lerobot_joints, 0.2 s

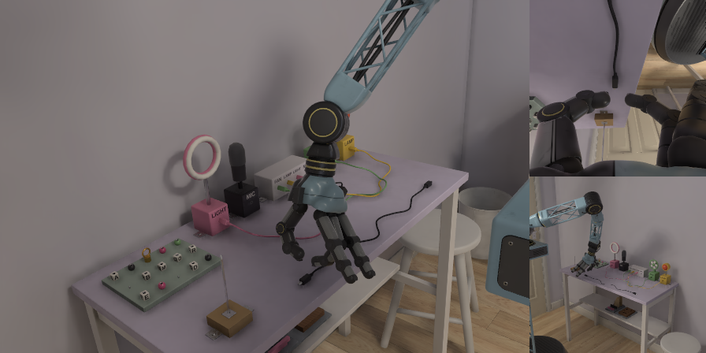R joints 48 67 43 114 -50 27 -153, 595 -26 48, -4 36 -93, -100 3 6, 22, tips 0 -24 158, 30 123 159, 0 21 160, -30 123 159. Torso joints 638. Camera 45 647 625, 63 -66 -40, -75 -66 -9
{"j1.pos": 48.4, "j2.pos": 67.4, "j3.pos": 42.6, "j4.pos": 114.4, "j5.pos": -50.2, "j6.pos": 27.3, "j7.pos": -153.3, "grip.pos": 14, "thumb_x.pos": 0.0, "thumb_y.pos": -24.0, "thumb_z.pos": 157.8, "index_x.pos": 30.3, "index_y.pos": 122.7, "index_z.pos": 158.9, "middle_x.pos": 0.0, "middle_y.pos": 21.4, "middle_z.pos": 160.3, "ring_x.pos": -30.3, "ring_y.pos": 122.6, "ring_z.pos": 158.9, "t1.pos": 638.4}

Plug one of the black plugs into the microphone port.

{"j1.pos": 48.2, "j2.pos": 67.7, "j3.pos": 42.4, "j4.pos": 114.2, "j5.pos": -50.3, "j6.pos": 27.2, "j7.pos": -153.2, "grip.pos": 15, "thumb_x.pos": 0.0, "thumb_y.pos": -24.3, "thumb_z.pos": 157.9, "index_x.pos": 30.3, "index_y.pos": 124.9, "index_z.pos": 157.3, "middle_x.pos": 0.0, "middle_y.pos": 21.7, "middle_z.pos": 160.4, "ring_x.pos": -30.3, "ring_y.pos": 125.0, "ring_z.pos": 156.6, "t1.pos": 638.2}
